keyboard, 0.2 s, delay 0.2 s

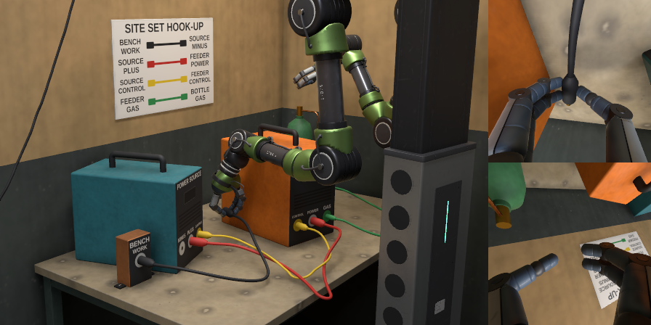R 187 277 2282, -80 59 12, -30 -22 -93, 31, tips 0 -24 129, 12 24 130, -12 24 130. L -47 614 1897, 5 92 38, -86 23 -45, 17, tips 0 17 144, 12 -17 146, -12 -16 146. Base. Camera 712, 0 24 97, 100 0 0

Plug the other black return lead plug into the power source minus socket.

L> d4 r9 s21 q4 l4 x15
